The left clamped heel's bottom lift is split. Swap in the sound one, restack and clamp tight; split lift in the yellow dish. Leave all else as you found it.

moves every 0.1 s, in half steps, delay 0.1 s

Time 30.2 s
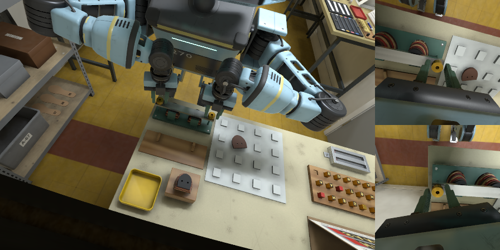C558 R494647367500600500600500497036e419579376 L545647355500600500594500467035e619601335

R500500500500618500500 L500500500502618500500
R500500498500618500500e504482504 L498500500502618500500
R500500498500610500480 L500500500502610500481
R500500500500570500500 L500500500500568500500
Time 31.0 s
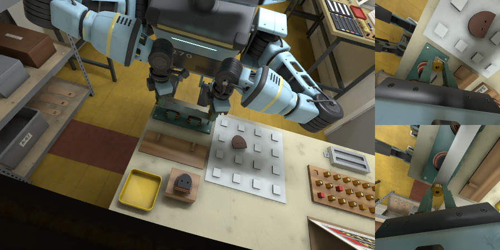C558 R494647367500600500543500410025e420574377 L545647354501600500514500401025e618603334

R502500500500404500500 L498500502498404502500
R502500502500384500500 L498500502498384502500e502486502
R500500502500380500500 L500500502498380500500
R500500502500378500500 L500500502496378500500
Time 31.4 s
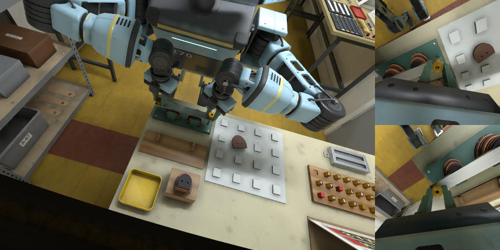C558 R494647367500600500590500457025e420576376 L545647354500600501573500432025e619602335

R500500502502378500500e496520496 L500500502496378500500
R500500502502382500500 L500500502498382498500e498490498
R500500502502380500500 L500500502498382498500
R498500502502380500500e496514498 L500500502498380498500
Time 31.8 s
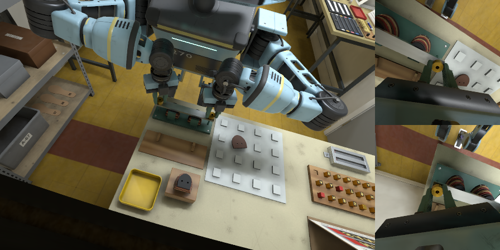C558 R495647367500600500590500544025e419580375 L545647355500600500599500515025e619601335

R498500502502380500500 L500500502498380498500
R498500502502382500500 L500500502498382500500e500486502
R498500502502382500500 L500500502498382500500
R498500502502382500500 L502500502498382500500
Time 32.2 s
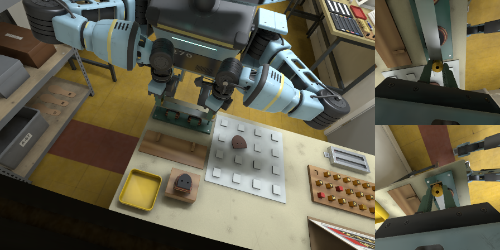C558 R495647367500600500521500598025e418583375 L545647354500600500550500587025e619599335

R498500500502382500500 L502500502498382500500
R498500500502382500500e498512500 L502500502498382498500e498486500
R498500500502382500500 L502500502498380498500
R498500500502380500500 L502500502498380498500
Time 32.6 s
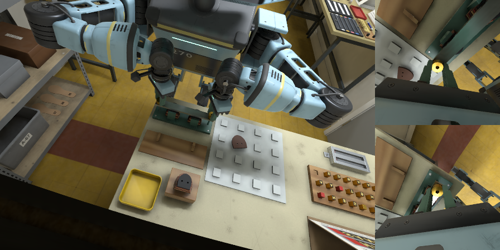C558 R495647367500600500437500578025e418587374 L545647354500600500464500593025e619597335

R498500500500382500500e498510498 L502500502496382498500
R498500500500382500500 L502500502496382498500
R498500498500382500500 L502500502498382498500e502488500
R500500498500382500500e502508498 L500500502498382498500
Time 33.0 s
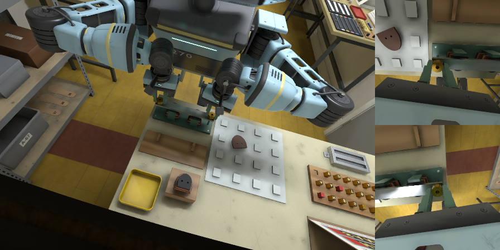C558 R494647367500600500400500499025e418590374 L545647354500600500405500530025e620596335

R500500500500382500500 L500500502498382498500
R500500500500382500500 L500500504498382500500
R500500500500388500510 L500500502498388500510
R502500500500432500500 L500500502498432500500
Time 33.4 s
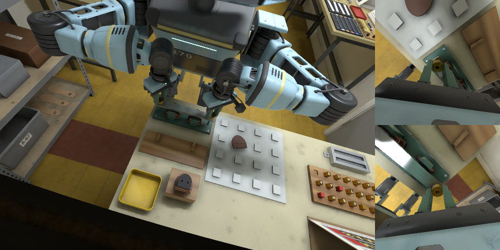C558 R494647367500600500437500422025e417592374 L545647354500600500416500445025e620593335

R502500500502476500500 L500500502500476500500
L500500500500496500500
R500500500500508500500e496490502 L500500500500508500500
R500500500498550500500e498488502 L500500500500550500500
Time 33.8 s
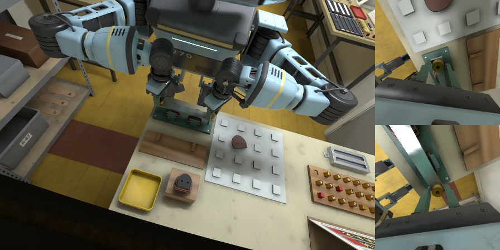C558 R495647367500600501453500411035e418594373 L545647355500600500429500430035e620593335

R500500500500594500500 L500500500502594500500
R500500500500614500500e498488502 L500500500502614500500e498504500
R498500500500618502500 L500500500502618500500
R500500500500618500500 L500500500502618500500
